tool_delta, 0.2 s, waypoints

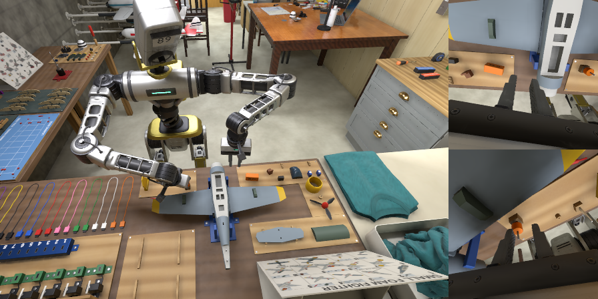R -189 774 534, 3 91 42, -97 -7 22, 30. L 44 673 563, 0 100 0, -100 0 6, 24. Base. Camera 851, 0 72 69, 100 0 0

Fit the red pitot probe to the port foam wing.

R505511501504504517500 L500500500 B500500500
